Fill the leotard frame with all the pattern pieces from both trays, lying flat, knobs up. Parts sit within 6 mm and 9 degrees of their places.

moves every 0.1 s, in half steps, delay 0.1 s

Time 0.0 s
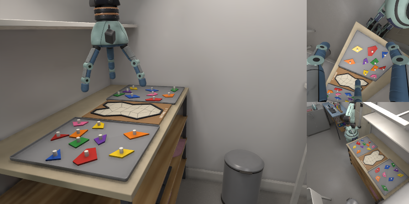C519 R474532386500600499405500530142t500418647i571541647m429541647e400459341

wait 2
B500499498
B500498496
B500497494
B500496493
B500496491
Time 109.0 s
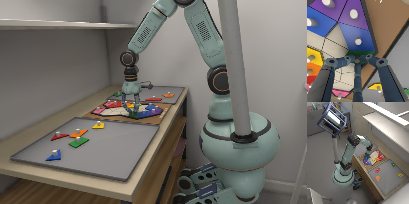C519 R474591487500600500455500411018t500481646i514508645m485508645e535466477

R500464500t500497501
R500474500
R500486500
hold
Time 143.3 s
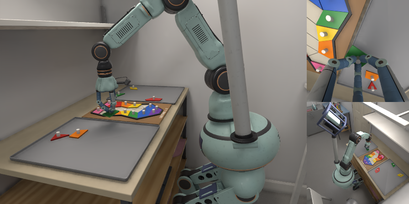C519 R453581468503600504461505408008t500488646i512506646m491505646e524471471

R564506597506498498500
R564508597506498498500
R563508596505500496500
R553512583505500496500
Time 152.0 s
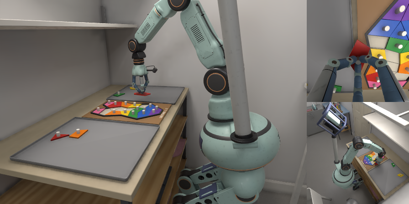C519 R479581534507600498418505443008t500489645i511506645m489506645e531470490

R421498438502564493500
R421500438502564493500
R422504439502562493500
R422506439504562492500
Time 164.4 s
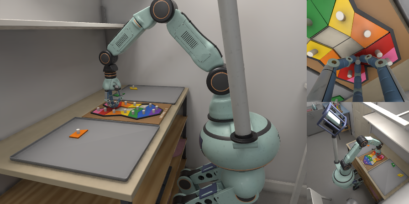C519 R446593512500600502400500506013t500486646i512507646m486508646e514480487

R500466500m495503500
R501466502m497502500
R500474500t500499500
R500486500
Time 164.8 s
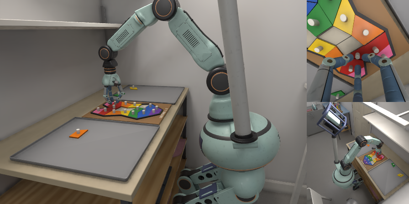C519 R446586512500600502400500506026t500479646i519510646m481511646e517478486

hold
hold
R492498481500512500500
R485494458498524501500
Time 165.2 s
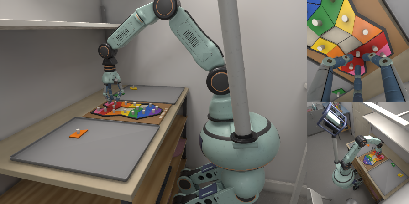C519 R446585512500600502400500506027t500478646i519510646m481511646e517478486

R477492434498538501500
R467492416498550501500
R464494406498556501500
R463496402498560501500
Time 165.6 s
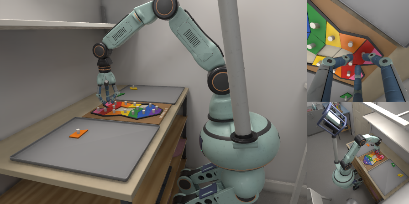C519 R440583496500600502408499538027t500478646i519510646m481511646e515478480

R462498400498560501500
R462502400497560500500
R462506403497560500500
R462508403498560501500
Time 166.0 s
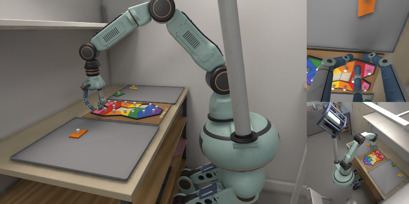C519 R431583474501600502434499575027t500478646i519510646m481511646e509483472

R462510400497560502500
R465512403497558502500
R469512418497550500500
R476510437497538500500
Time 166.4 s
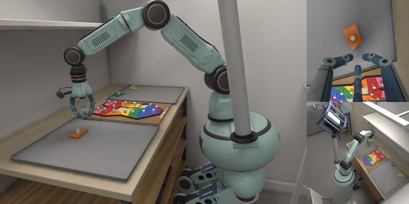C519 R423585452500600501472499596027t500478646i519510646m481511646e502490464

R485506461498526501500
R492504481498514501500
hold
R499500498
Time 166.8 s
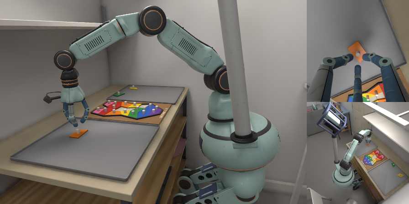C519 R420587445500600500489500599027t500478646i519510646m481511646e500493461

hold
hold
hold
R500516503
R498532504
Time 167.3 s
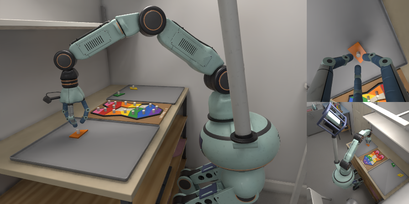C519 R420587445500600500489500599027t500478646i519510646m481511646e500493461

R497536502
R498530501t500505500i496498500m504498500
R501522502
R500512500t500505500i496498500
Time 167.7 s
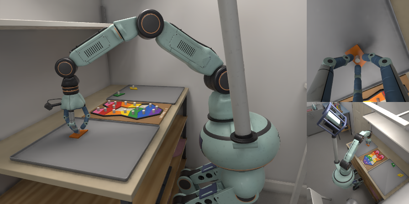C519 R420595445500600500489500599021t500482647i517509647m484509646e498496461

R500504500t500505500i496498500m504498500
Rt500505500i496498500m504498500
R500500500t500505500i496498500m504498500
Rt500505500i496498500m504497500
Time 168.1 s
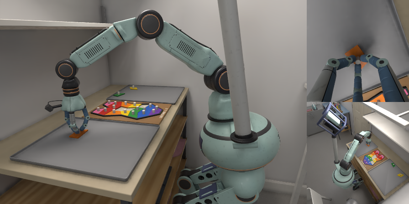C519 R420595445500600500489500599012t500487647i513507647m487508647e497496461

R500496500t500499500i495497500m499500500
R500488500t500506497i493496496m507495496
R500476500t500512493i486492490m515491490
R500466500m516492491
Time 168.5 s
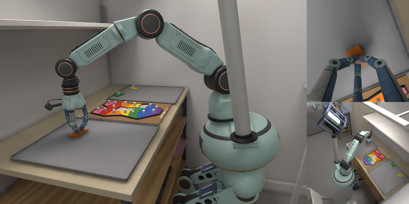C519 R420593445500600500489500599009t500488647i510506647m487507647e498495461

R502460499i488493492
R502462499
R500476500
hold
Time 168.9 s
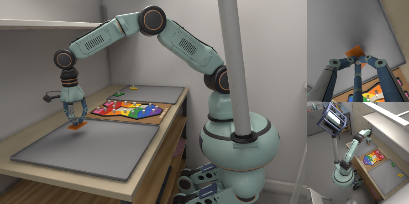C519 R420585445500600500489500599008t500489646i510506646m488507646e500492461

hold
R500500500
R501498502500498500500
R506494511500486500500
R512490521500472503500
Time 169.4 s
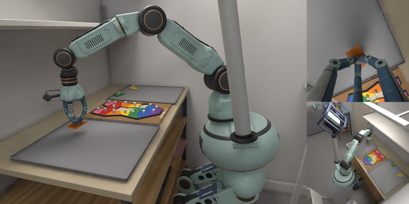C519 R420585446500600500487500599008t500489646i510506646m488507646e501491462

R519490534500458503500
R526492543501444502500
R527494547501436502500t500511494i487492492m515491491
R528494552500432503500t500513493i486491491m517490489
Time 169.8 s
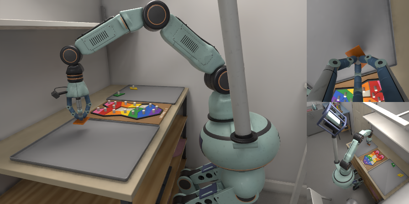C519 R425583453499600500452500588008t500489646i510506646m488507646e506485466

R528494552500432503500t500515492i484490490m519489488
R528496552501430502500i483489489m520488487
R530496551501430502500
R530496551502432503500
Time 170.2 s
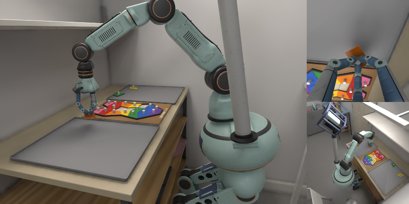C519 R431582465497600498415499552008t500489646i510506646m488507646e512480471

R529498553502430503500
R528500552502430503500
R530500551502430503500
R530500551502430503500
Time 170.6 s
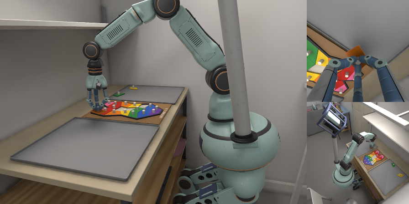C519 R437581476496600497400496502008t500489646i510506646m488507646e517476476

R528500552502432503500
R528502552502432503500
R528502552504432505500
R530504551504430505500
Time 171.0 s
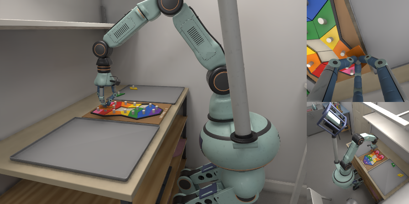C519 R443581486495600496410494458007t500489646i510506646m488507646e521474478

R530506551505430503500
R528506552507430505500
R530506551504432505500
R528506549504432505500
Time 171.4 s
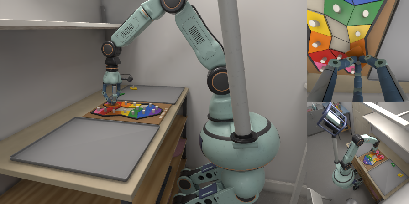C519 R449583498493600495444493418007t500489646i510506646m488507646e524472482

R523510543505442503500
R518512532505458503500
R510522520502474503500
R506530511501486502500t499513493i486492491m517490489
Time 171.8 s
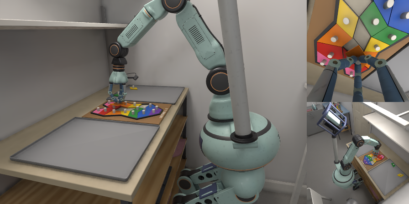C519 R455585507492600495486494401007t500489646i510506646m488507646e526472485

R502524503502494499500t499511495i489493494m514491492
R500512500t499511495
Rt499511494
Rt499511494i488493493
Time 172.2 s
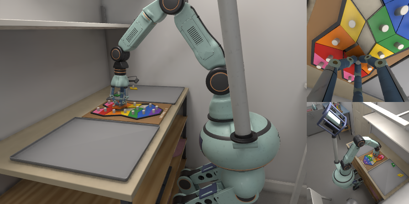C519 R455590508492600495490494401008t500489646i510506646m488507646e524473486

hold
R500500500
hold
hold
R501504504497498500500
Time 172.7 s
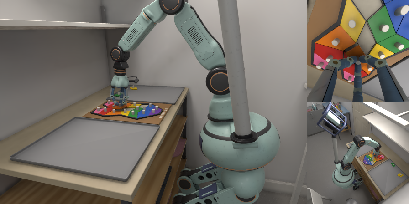C519 R455590508492600495490494401008t500489646i510506646m488507646e524473486

R502508506
R501510504497500500500
R501510502
R501506504
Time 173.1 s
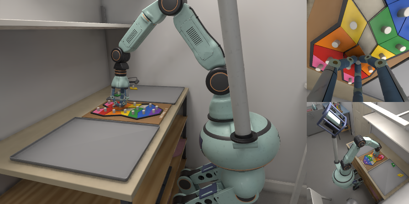C519 R456591509493599493491492401008t500489646i510506646m488507646e523474487

R500502510
R499502508503500500500
R499502506504500499500
R500502500506500495500t499511494i488492492m516490490
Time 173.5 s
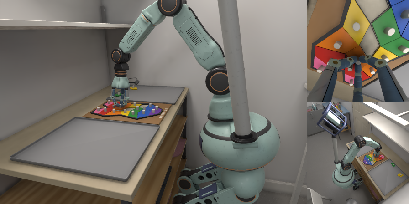C519 R456592511493600494491494401008t500489646i510506646m488507646e523474487

R499504498509500493500t499513493i486490491m518489489
R499506498511500494500t499514492i484489489m519488487
R499504498509500495500t499511494i487492492m516490490
Rt500504498i495497497m506497497
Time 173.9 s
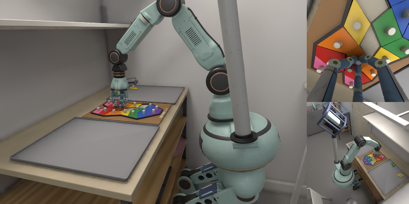C519 R455593510497600501491501400008t500490646i510506646m488507646e521475486

Rt500499500i501501500m499501500
R500496500t500497500i503502500m497501500
R500492500t500495500i504502500m496502500
R500478500t500490500i508504500m493503500
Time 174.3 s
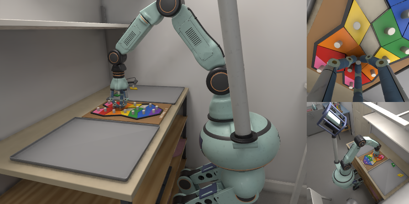C519 R455592510498600502491501400014t500486646i513508646m485509646e521475486

R500464500t500492500i506503500m495502500
R502464499m498501500
R500474500
R500486500
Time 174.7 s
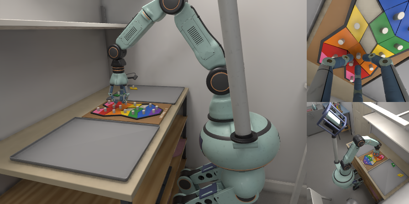C519 R455585510498600502491501400027t500478646i518511646m481511646e525472484

hold
R500500500
hold
R498500504500502500500
R496498521500508500500
R493496543500514500500
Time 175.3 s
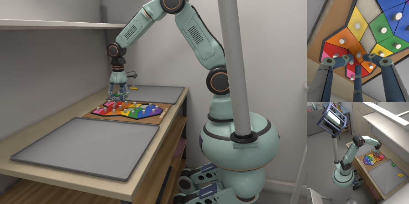C519 R455584511498600502489501401027t500478646i519511646m481511646e524473485

R487494568500522500500
R482492590500530500500
R479494603500536500500
R479496606500538500500
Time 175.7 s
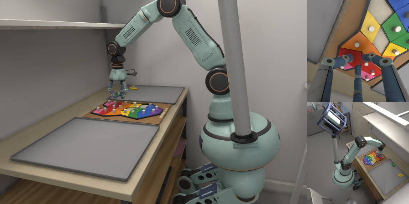C519 R452583528498600502471501404027t500478646i519511646m481511646e520478493

R478498608498538501500
R477502610498538501500
R478508608500536500500
R478512608501536502500
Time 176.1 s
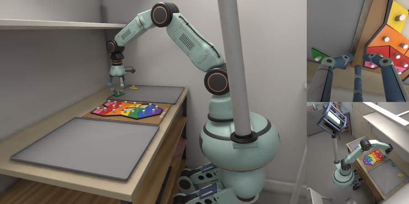C519 R447583552499600501444500417027t500478646i519511646m481511646e513489505

R479514606501536502500
R480516604500536500500
R481512589500530500500
R485506568501524502500
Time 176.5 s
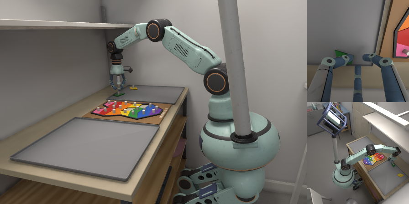C519 R443586575499600500424500435027t500478646i519511646m481511646e507507519

R491502543501516502500
R494500522501508502500
R496500508
hold
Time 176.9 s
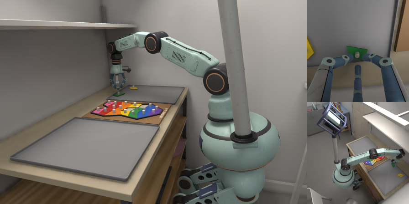C519 R441587583499600501418500443027t500478646i519511646m481511646e506515524

R500500500
hold
hold
R498518501
R498534501
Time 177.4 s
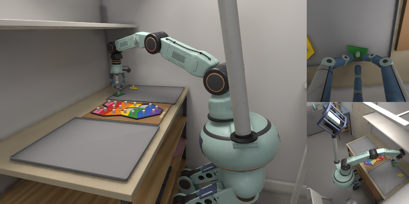C519 R441587583499600501418500443027t500478646i519511646m481511646e506515524

R498538501
R498530501t500504500i497498500m504498500
R500520500
R500512500t500504500m504498500
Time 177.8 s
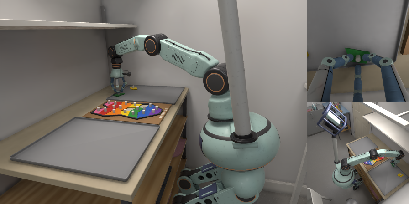C519 R441595583499600501418500443024t500480646i517510646m483510647e505518524

Rt500504500i497498500m504497500
Rt500504500i497498500m504497500
R500500500t500504500m504497500
Rt500504500i497498500m504498500
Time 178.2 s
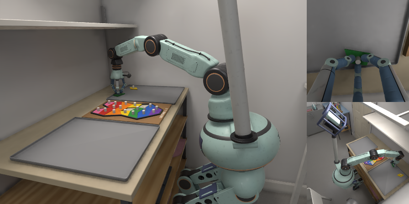C519 R441596583499600501418500443014t500485646i514508646m488507647e505518524

R500496500t500504501i497498501m505498500
R500488500t500499500i497498500m500500499
R500474500t500505497i493496496m508495495
R500464500t500511493i486492491m515490490
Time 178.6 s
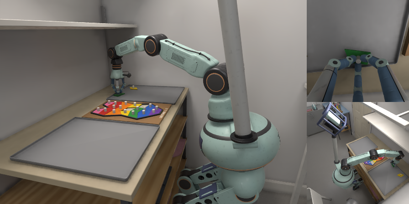C519 R441594583499600501418500443011t500486647i513507647m489507647e506517524

R500458500t500512494m515491491
R502458499
R502476499
Rm513492492
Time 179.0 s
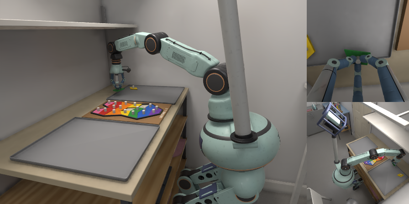C519 R441585583498600501418500443008t500488646i512506646m490505646e506515524

R498500501
hold
hold
R514496482
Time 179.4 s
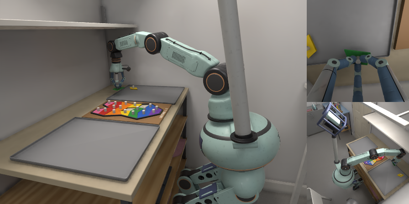C519 R441585583499600501418500443008t500488646i512506646m490505646e506515524

R528492461498498501500
R543486435498496504500t500511494i486493491m514491491
R555486418498494504500t500513493i485492490m516490490
R564486409498494501500t500514492i483491488m518489488
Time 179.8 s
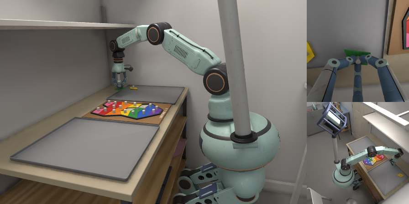C519 R448583573496600500419497441008t500488646i511506646m490505646e514494513

R566490405498494501500t500515492i482490488m519489487
R567494401497494502500
R569500400497494502500
R569504400497494502500
